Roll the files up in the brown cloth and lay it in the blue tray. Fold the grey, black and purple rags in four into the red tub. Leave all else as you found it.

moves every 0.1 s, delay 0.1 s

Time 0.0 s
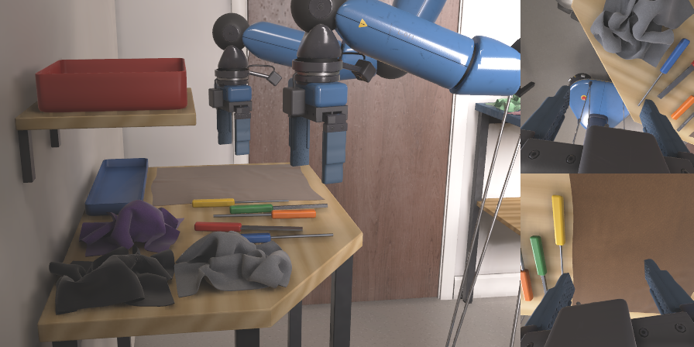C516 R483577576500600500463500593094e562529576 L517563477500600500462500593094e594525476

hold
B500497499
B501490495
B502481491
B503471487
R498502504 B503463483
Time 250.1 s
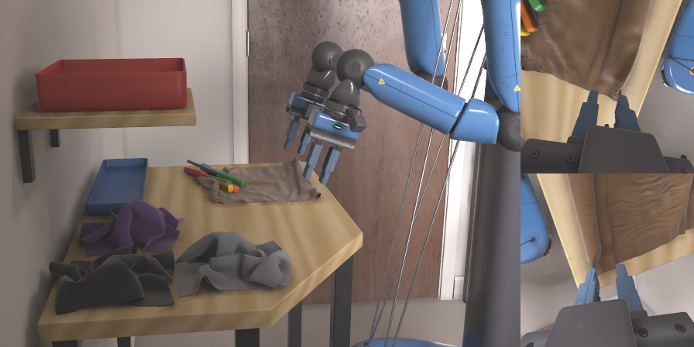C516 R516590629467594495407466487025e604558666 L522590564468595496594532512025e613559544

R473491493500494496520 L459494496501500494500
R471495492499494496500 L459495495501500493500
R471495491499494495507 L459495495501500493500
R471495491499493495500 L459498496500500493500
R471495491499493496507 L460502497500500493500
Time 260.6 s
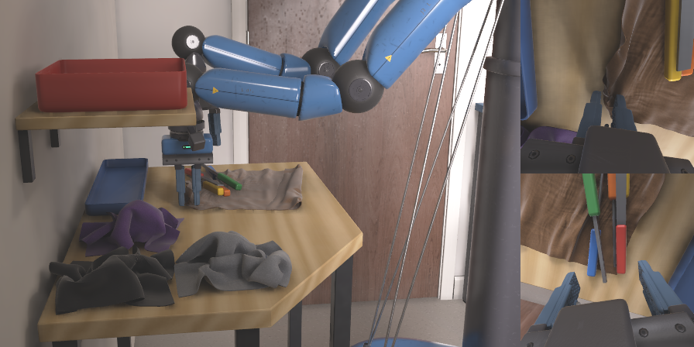C516 R462584609508599488418500442079e532543640 L462599552500600500599500513022e542542550

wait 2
L500499500500500500504
L500495500500500501500
L500489499502500502514
L503484500504499503500
L506479502506498505514
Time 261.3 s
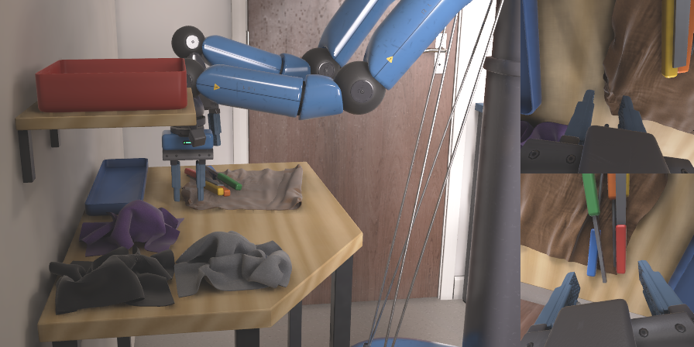C516 R462584609508599488418500442079e532543640 L462595552498600502599502513036e543542550

L511481505508496506500
L515488508509494506511
L517493510510494505500
L517493511510494505512
L517493511510493506500
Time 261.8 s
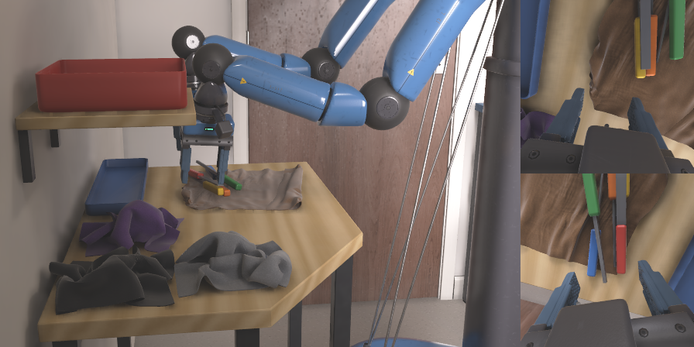C516 R462584609508599488418500442079e532543640 L469588556486597518597509523066e553549548

L517493511510493506506
L515493509508494505500
L511495507506496503500
L506497504504498502500
hold
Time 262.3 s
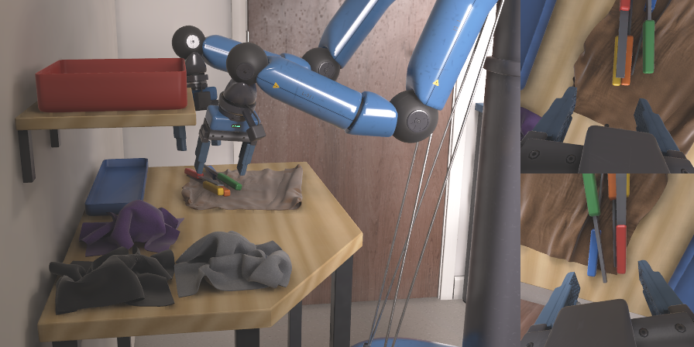C516 R462584609508599488418500442079e532543640 L477585561475592530592514535078e567555547

hold
hold
R501500500 L501500502500499499503
R501501499500502500500 L501502509498498498500
R502503499499505500505 L501504517496497496506
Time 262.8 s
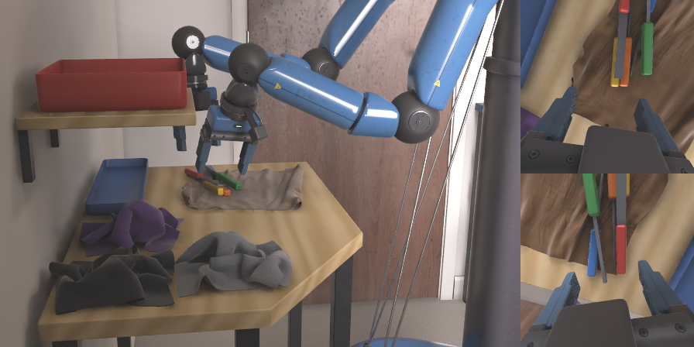C516 R462585609508599488418500443079e532543640 L477585561475592530592513537078e568556547

R503505499499507499500 L501507527495496492500
R502506499498509499507 L501508534494495490500
R502505498498508499500 L500507531494495492500
R502506499499505499500 L500506522495496494500
R501513498 L501512511497498495500
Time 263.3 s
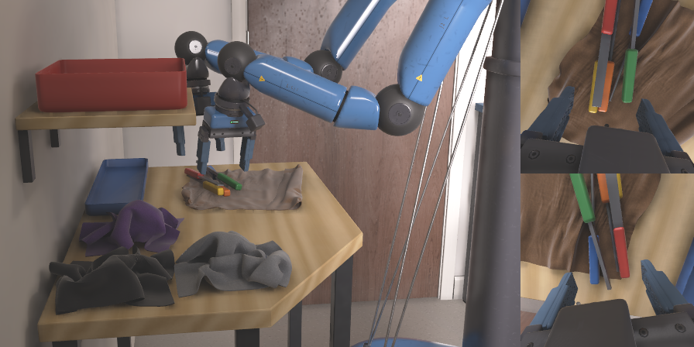C516 R463587608508599485411500454086e534544641 L477589576486597518590504543084e562553554

R501520498500501500500 L501518504499499496503
R501521499 L500519502500500497500
R500518499 L500517501
R500513500 L500512501499500499500
R500507500 L500507500
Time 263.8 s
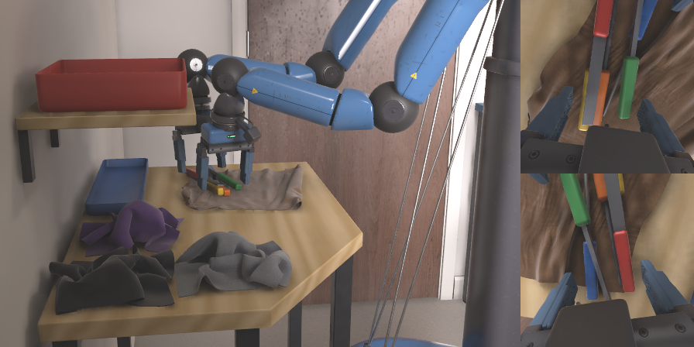C516 R464597608508598485410500455086e535545641 L477598579492598516590500545087e560552556

R500503500 L500502500
hold
hold
R500499500500500500496 L500500500501500500496
hold
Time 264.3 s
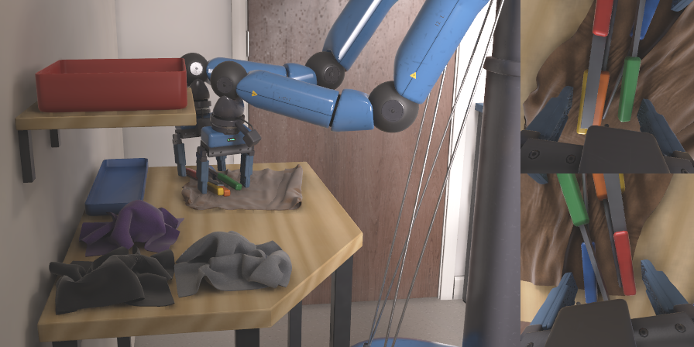C516 R464599608508598485410500455086e535545641 L477599579493599515589500545087e560552556

hold
hold
L500499500499500501496
R501500500500500500496
L501500500500500500500
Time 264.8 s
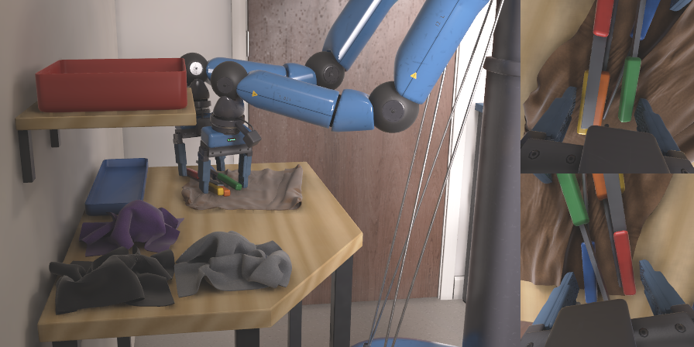C516 R464599608508598485410500455078e535545641 L477599579492599515589500545079e560552556

L501500500
hold
R500499500500500500496 L500499500500500500496
hold
R500500500500500500496 L500500500500500500496
R500500500 L500500500
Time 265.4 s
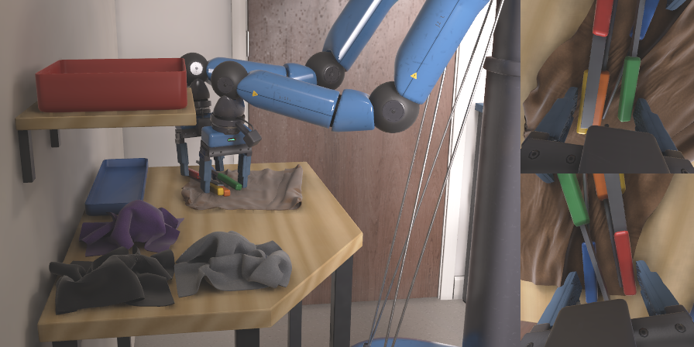C516 R464599608508598485410500455074e535545641 L477599579492599515589500545075e560552556

R500500500500500500496
hold
R500499500500500500496 L500500500500500500496
hold
R500500500500500500496 L500499500500500500496
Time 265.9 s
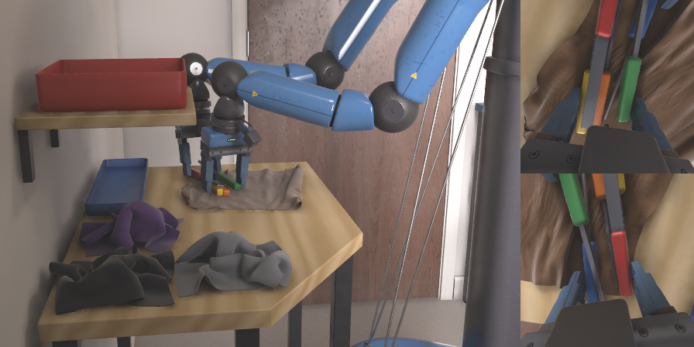C516 R464599608508598485410501455062e535545641 L477599579492599515589500545067e560552556

R500500500
R500499500500500500496 L500500500500500500497
hold
R500500500500500501496 L501500500500500500496
hold
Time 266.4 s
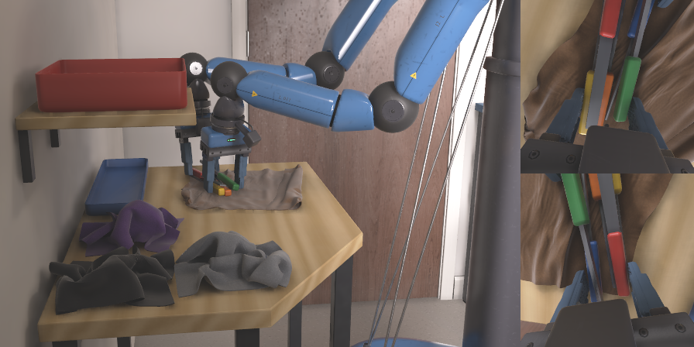C516 R464599608508598485410501455054e535545641 L477599579492599515589500545060e560552556

R501500500500500500496 L500499500500500500495
hold
hold
R500500500500500500496 L501500500500500500496
hold
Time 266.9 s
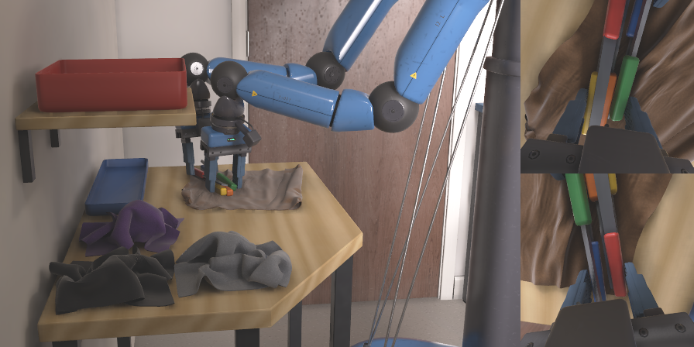C516 R464599608508598485410500455046e535546641 L477599579492599515589500545051e560552556

R500499500500500500496 L500500500500500500496
hold
R501500500500500500496
hold
R501500500500500500496
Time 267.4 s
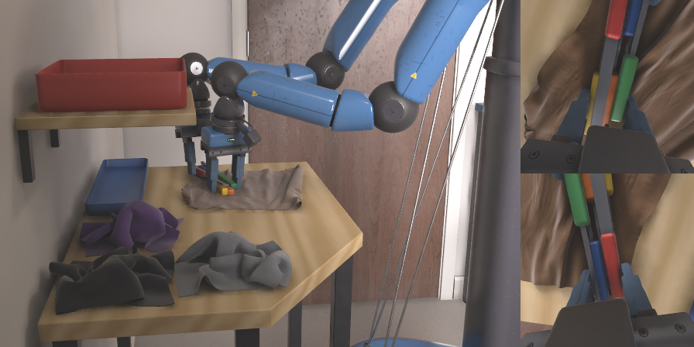C516 R464599608507598484410500456037e535546641 L477599579493599516590500544046e560552556

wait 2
L500500500500500500496
R501500501500499499505
hold
L499500500
L499500500500499501500
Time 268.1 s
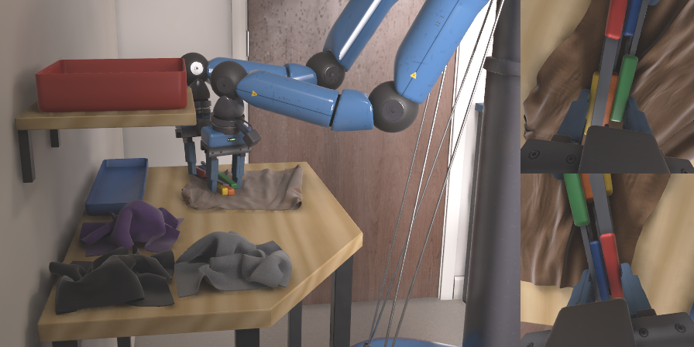C516 R464599608508598484410500456036e535546641 L478599579493599516590499544045e560552556

hold
R501500500 L499500500500499501505
hold
hold
hold
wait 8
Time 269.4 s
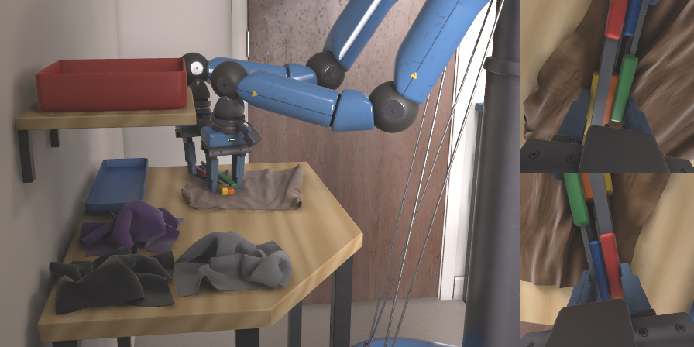C516 R464599608507598484410500456036e535546641 L478599579493598516590500544045e560552556

hold
hold
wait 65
R501499500 L499498500
R501496500 L499496500
R501493500 L499493500
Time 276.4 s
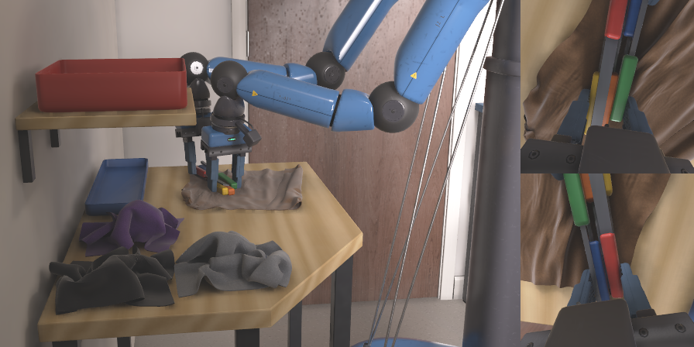C516 R464598608508598484410500456036e535546641 L478598579493598516590499544045e560552556

R502491500 L500491499
R504491499500501500500 L501491497500502500500
R508492498500504500500 L502492495500504500500
R512495496501506499500 L503494493499506501500
R515497495501508499500 L505496491499508501500
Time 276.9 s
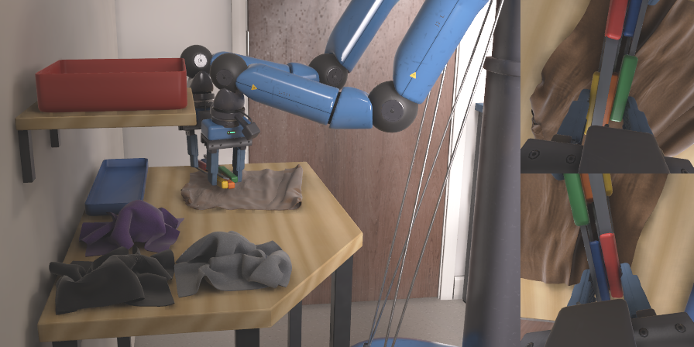C516 R466594607506598483408499460036e537547641 L478595578494598516592499540045e559552555

R518498493500510499500 L505497489500510501500
R520499493500511499500 L506499489500511500500
R520500493501511499500 L506499489500511500500
R519500492500510499500 L506499489500511501500
R518500492500510499500 L505500490500510501500
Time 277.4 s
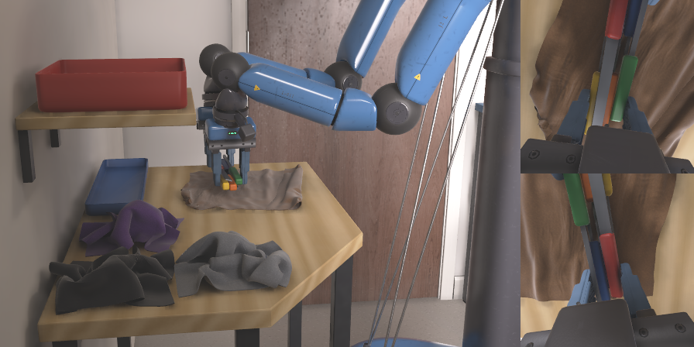C516 R475594603503598483402500481036e546551642 L481594572498599517598499519045e561553553

R518501492500510499500 L505501491500510501500
R516502493500508500500 L504502492500508501500
R512504494500506500500 L503503494500506501500
R509506496500505499500 L502505496500505500500
R506507497500503499500 L501506498500503500500
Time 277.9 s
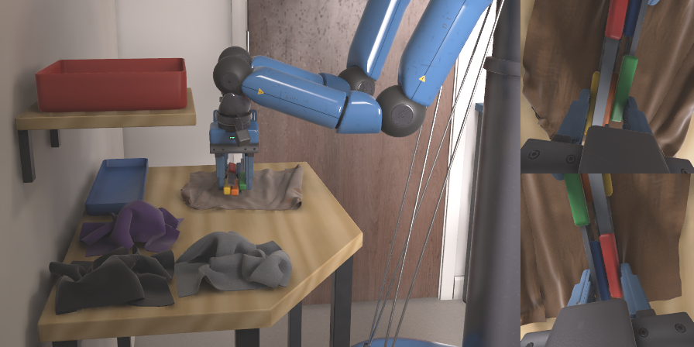C516 R483595599500598482400499498036e554555642 L484595567500599517600500502045e562553552

R503507499 L501506499
R502506499 L500505500
R501504500 L500503500
R501502500 L500502500
hold
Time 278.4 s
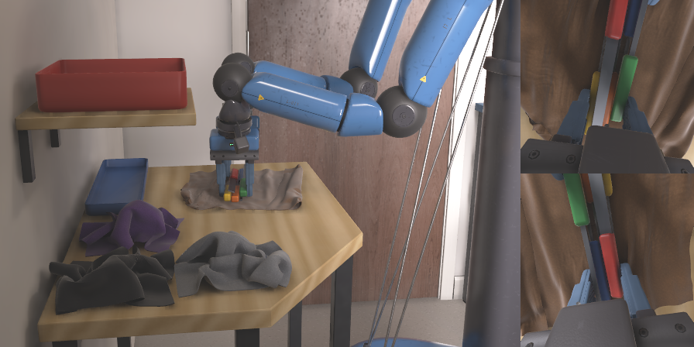C516 R484598599500598482400500500036e556555643 L484598567501599517600499500045e563554551

hold
hold
hold
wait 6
R500500500500499499510 L499500500500499501510
hold
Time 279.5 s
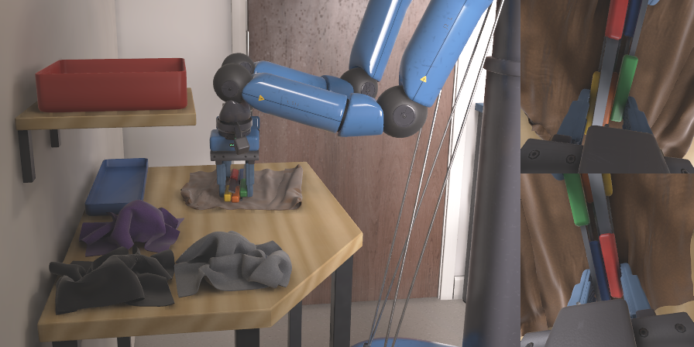C516 R484598599500598482400500500036e556555643 L484599567501599517600499500045e563554551

R501500500500500500514 L500500500500500500513
R501500500500500500500 L500500500500500500500
hold
hold
hold
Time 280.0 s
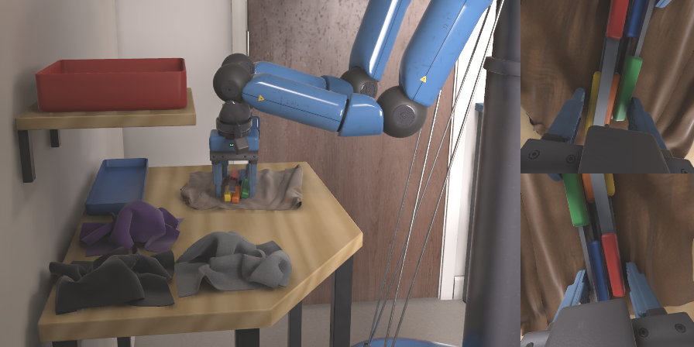C516 R485599599500598482400500499050e556555643 L484599567500599517600500501058e563554551

hold
R500498500 L501497500
R500492500501500501500 L501491499500499501500
R499484501501500502500 L500485498499498502495
R498476502501500502500 L498478496498496502500
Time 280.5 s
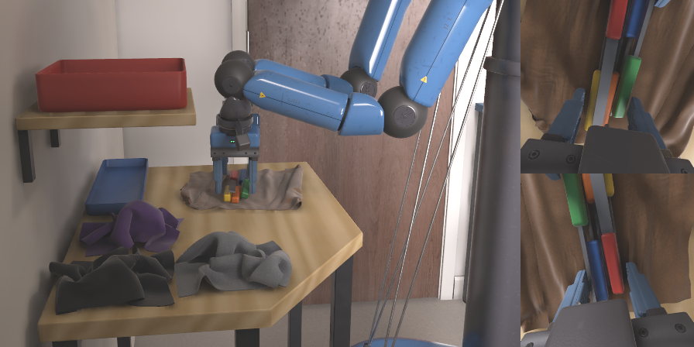C516 R484596599499599483400499499050e555555643 L484596567499599517600501502058e563554551

R494476505502500502494 L495478493497493501493
R484485509503500500500 L489487488497490499500
R476494511504499499493 L484495485496487498493
R472498512504499499495 L481499483495486498500
R472500513504500499493 L483500484495487498493
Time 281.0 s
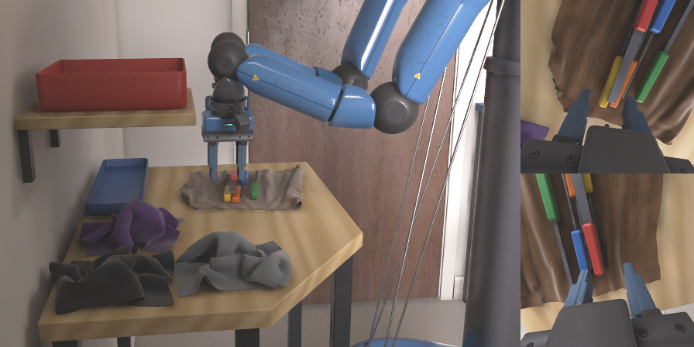C516 R476588603498599488400498498039e549553641 L479589561497599510598501520044e559552551

R473500513504500499494 L488500488497490498500
R476499512503499499494 L492503491497492498493
R481499509503499500500 L492513494496492499500
R487499506502500500500 L492521496496492499493
R494499502 L494521497497494499500
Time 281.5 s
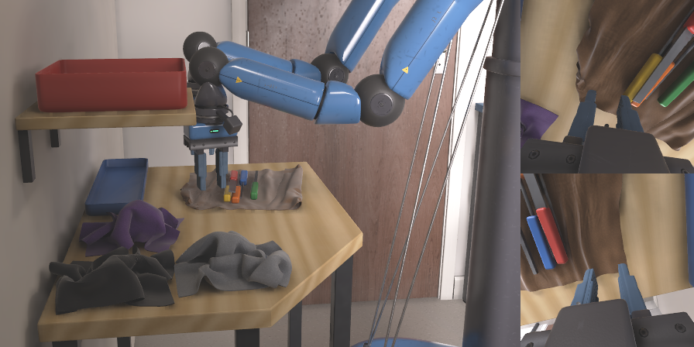C516 R463588609500600494400500497030e537546639 L472593555499600502593500538024e552548551

L496516498498496500493
L498511500499498500500
L499506500500499500493
L496502498
L491500496500500500497
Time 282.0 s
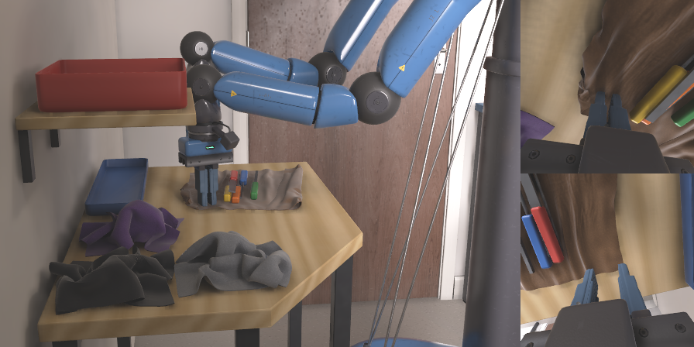C516 R462588610500600495400500498030e536546639 L470600554500600500590500543008e550547551

L487500494
L484500492
L483499492
L483499493
L484500493
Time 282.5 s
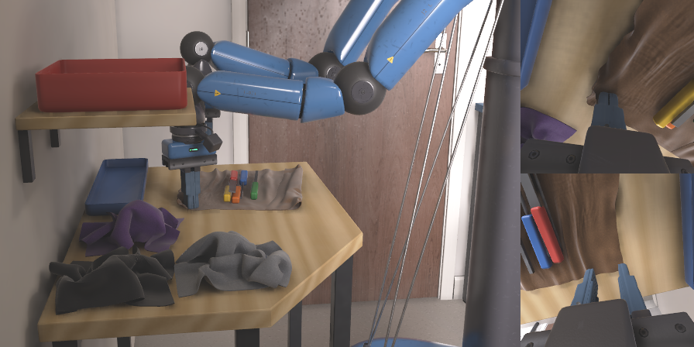C516 R462588610500600495400500498030e536546639 L462600550501600500590499543000e543542550

L484500493
L483499492
L484497493500501501508
L486492495500504501500
L491488498500507500517
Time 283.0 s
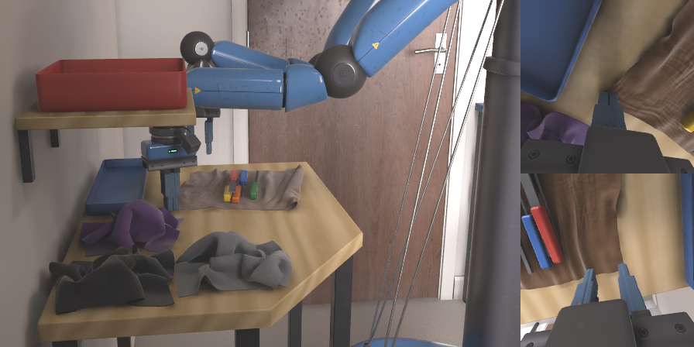C516 R462588610500600495400500498030e536546639 L453599547500600500591500542000e534534548

L498485500501510501500
L504484502502512502517
L509484503502513503500
L511487503502513503505
L509490503502510502500
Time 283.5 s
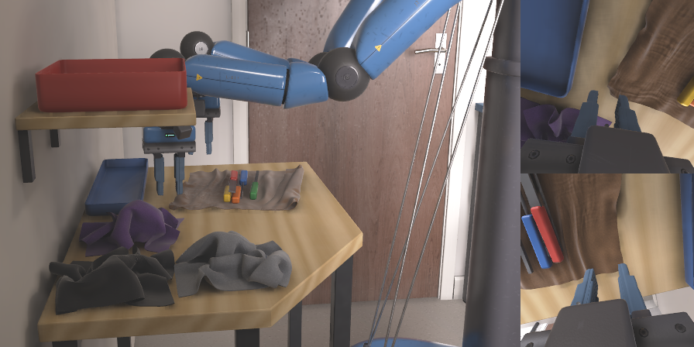C516 R462588610500600495400500498030e536546639 L454591547497600503598502521030e535536547

L505493502501507501500
L502497501
hold
hold
R498512502502501500496 L502511503498505498496
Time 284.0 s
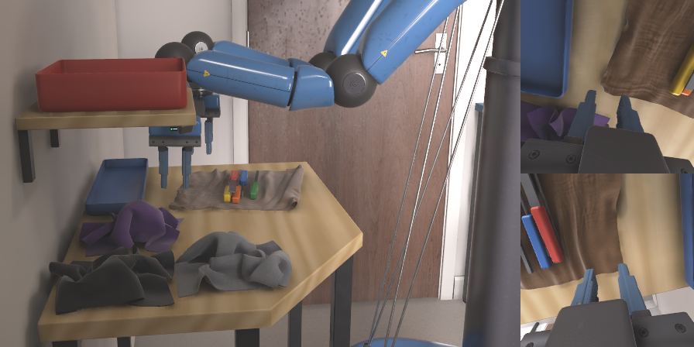C516 R462588610500600495400500498030e536546639 L456589548496600504599504513030e538539547

R496524505504502500500 L504522505497510497500
R496526505504502500500 L503524505497509497500
R497522503502502500500 L502520504497506498500
R498515501501501501500 L501513502499503500500
R500508500501500501495 L501508501500501500495
